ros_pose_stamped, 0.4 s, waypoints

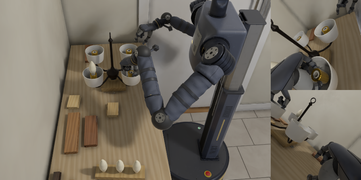R 393 -324 963, 47 24 -85, 76 38 53, 32, tips 15 14 124, 15 79 126, 6 44 74, -10 40 66, -21 39 60. L 435 28 995, 0 0 -100, -67 74 0, 17, tips 12 -25 124, 19 -68 125, 7 -45 70, -10 -42 61, -21 -41 56. Base. Camera 390 1093 1894, 2 -72 -69, -100 -3 0
right_pose: {position: {x: 0.3929, y: -0.3243, z: 0.9625}, orientation: {x: 0.506, y: 0.817, z: 0.235, w: 0.145}}
right_gripper: {position: 0.0321}
right_thumb: {thumb_x: 0.0152, thumb_y: 0.0144, thumb_z: 0.1241}
right_index: {index_x: 0.0153, index_y: 0.0794, index_z: 0.1255}
right_middle: {middle_x: 0.0063, middle_y: 0.0436, middle_z: 0.0744}
right_ring: {ring_x: -0.0099, ring_y: 0.0404, ring_z: 0.0660}
right_little: {little_x: -0.0215, little_y: 0.0393, little_z: 0.0597}
left_pose: {position: {x: 0.4355, y: 0.0281, z: 0.9952}, orientation: {x: 0.358, y: -0.934, z: 0.001, w: 0.001}}
left_gripper: {position: 0.0167}
left_thumb: {thumb_x: 0.0124, thumb_y: -0.0249, thumb_z: 0.1240}
left_index: {index_x: 0.0187, index_y: -0.0682, index_z: 0.1253}
left_middle: {middle_x: 0.0067, middle_y: -0.0449, middle_z: 0.0696}
left_ring: {ring_x: -0.0098, ring_y: -0.0422, ring_z: 0.0613}
left_little: {little_x: -0.0214, little_y: -0.0408, little_z: 0.0561}
base: {forward: 0.0000, left: 0.0000, turn_left: 0.000}

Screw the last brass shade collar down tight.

right_pose: {position: {x: 0.3929, y: -0.3245, z: 0.9624}, orientation: {x: 0.506, y: 0.817, z: 0.235, w: 0.144}}
right_thumb: {thumb_x: 0.0154, thumb_y: 0.0143, thumb_z: 0.1241}
right_middle: {middle_x: 0.0061, middle_y: 0.0435, middle_z: 0.0746}
right_ring: {ring_x: -0.0100, ring_y: 0.0402, ring_z: 0.0655}
right_little: {little_x: -0.0211, little_y: 0.0396, little_z: 0.0596}
left_pose: {position: {x: 0.4352, y: 0.0277, z: 0.9950}, orientation: {x: 0.356, y: -0.935, z: 0.001, w: 0.001}}
left_gripper: {position: 0.0000}
left_thumb: {thumb_x: 0.0089, thumb_y: -0.0502, thumb_z: 0.1195}
left_index: {index_x: 0.0228, index_y: -0.0449, index_z: 0.1186}
left_middle: {middle_x: 0.0067, middle_y: -0.0449, middle_z: 0.0697}
left_ring: {ring_x: -0.0099, ring_y: -0.0421, ring_z: 0.0608}
left_little: {little_x: -0.0217, little_y: -0.0408, little_z: 0.0558}
base: {forward: -0.0001, left: 0.0000, turn_left: 0.000}
